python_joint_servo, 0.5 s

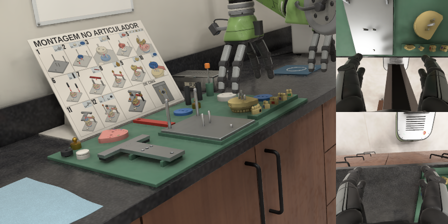R joints 20 -41 68 89 111 159 1, 351 -296 87, 0 0 -100, 0 100 0, 126, tips 18 -74 147, 18 74 147, -18 74 147, -18 -74 147. L joints -22 -44 90 68 119 150 -130, 380 79 117, 0 0 -100, 0 -100 0, 126, tips 18 74 147, 18 -74 147, -18 -74 147, -18 74 147. Torso joints 808. Base. Camera -199 929 327, 68 -68 -25, -72 -68 -13
right.servo_j([0.349, -0.718, 1.194, 1.560, 1.929, 2.772, 0.009])
right.gripper.move(0.126)
right.move_thumb(0.018, -0.074, 0.147)
right.move_index(0.018, 0.074, 0.147)
right.move_middle(-0.018, 0.074, 0.147)
right.move_ring(-0.018, -0.074, 0.147)
left.servo_j([-0.376, -0.776, 1.570, 1.184, 2.069, 2.610, -2.267])
left.gripper.move(0.126)
left.move_thumb(0.018, 0.074, 0.147)
left.move_index(0.018, -0.074, 0.147)
left.move_middle(-0.018, -0.074, 0.147)
left.move_ring(-0.018, 0.074, 0.147)
torso.move(0.808)
base.move(0.000, 0.000, 0.000)

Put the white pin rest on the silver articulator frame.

right.servo_j([0.277, -0.699, 1.256, 1.460, 1.970, 2.726, 0.006])
right.gripper.move(0.106)
right.move_thumb(0.018, -0.060, 0.146)
right.move_index(0.018, 0.059, 0.147)
right.move_middle(-0.018, 0.059, 0.147)
right.move_ring(-0.018, -0.059, 0.147)
left.servo_j([-0.288, -0.714, 1.518, 1.189, 2.033, 2.653, -2.371])
left.gripper.move(0.105)
left.move_thumb(0.018, 0.060, 0.147)
left.move_index(0.018, -0.058, 0.147)
left.move_middle(-0.018, -0.058, 0.147)
left.move_ring(-0.018, 0.058, 0.147)
torso.move(0.811)
